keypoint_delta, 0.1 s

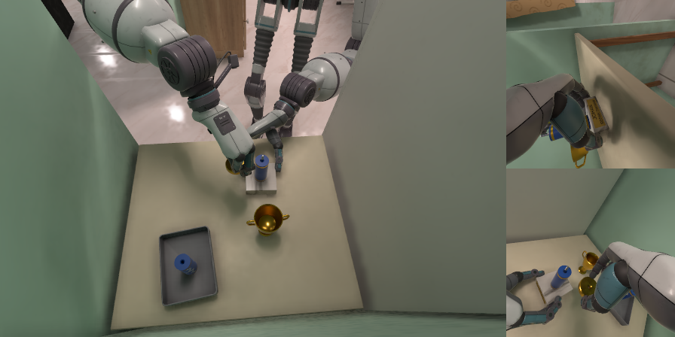R -31 560 314, 0 100 -3, 57 -2 -82, 29, tips 21 21 153, 22 88 155, 9 54 79. L 35 693 374, 4 48 -88, 100 -1 4, 81, tips 20 -7 153, 29 -111 155, 5 -106 154. Base. Camera 723, 1 88 47, 100 -2 0

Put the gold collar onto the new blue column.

R533468513505500486497501517t501510499i501491498m500502499 L500503499486502501515502502t506468497i500523499m501510498 B500500500
